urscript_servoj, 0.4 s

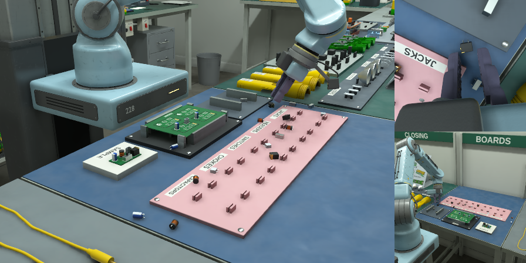R joints -38 51 -30 99 -7 73 127, 494 118 23, -38 -28 -88, -59 80 0, 19. Torso joints 487. Base. Camera 839 -766 319, -50 78 -38, 84 54 0
servoj([-0.6696, 0.8923, -0.5174, 1.7291, -0.1141, 1.2694, 2.2194])
rq_move(186)
set_torso([0.487])
set_base([0.000, 0.000, 0.0000])

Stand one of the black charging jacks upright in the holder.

servoj([-0.6722, 0.9042, -0.5144, 1.7574, -0.0877, 1.2109, 2.2291])
